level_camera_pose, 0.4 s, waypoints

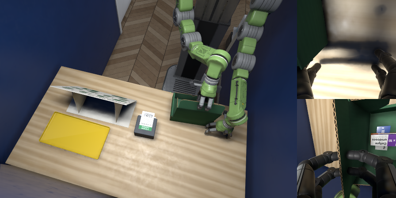R 279 827 354, -9 89 -45, 17 46 87, 0, tips 18 -9 129, 18 7 130, -18 8 130, -18 -7 129. L 437 1081 296, -5 100 -5, 98 4 -21, 115, tips 19 66 147, 18 -65 147, -18 -65 147, -18 65 147. Base. Camera 1101, 2 90 43, 100 -2 0
R570707338491589455517546587000t500500500i500500500m500500500r500500500 L609770324495600495598504479115t500500500i500500500m500500500r500500500 B500500500

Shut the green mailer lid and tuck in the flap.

R571707342486575435515567573000t500515488i500474477m500472478r500526480 L609770324495600494598503478114
